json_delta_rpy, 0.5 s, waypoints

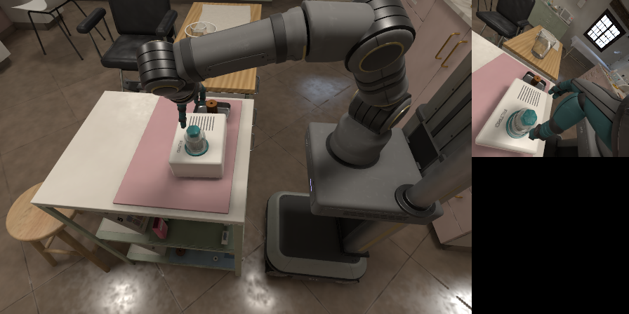R 501 50 227, 11 -2 -99, -23 -97 -1, 73, tips 12 -3 104, 20 83 106, 5 83 106. Base. Camera 346 464 619, 7 -59 -80, -99 -10 -1

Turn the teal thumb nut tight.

{"arm": {"position": {"x": -14.2, "y": -1.9, "z": 40.3}, "rotation": {"roll": -7.0, "pitch": -13.1, "yaw": 27.2}, "grip": 0.94, "thumb": {"thumb_x": 0.1, "thumb_y": -1.9, "thumb_z": -0.1}, "index": {"index_x": -0.2, "index_y": 1.2, "index_z": -0.1}, "middle": {"middle_x": -0.3, "middle_y": -0.1, "middle_z": 0.0}}, "base": {"forward": 0.1, "left": 0.1, "turn_left": 0.0}}
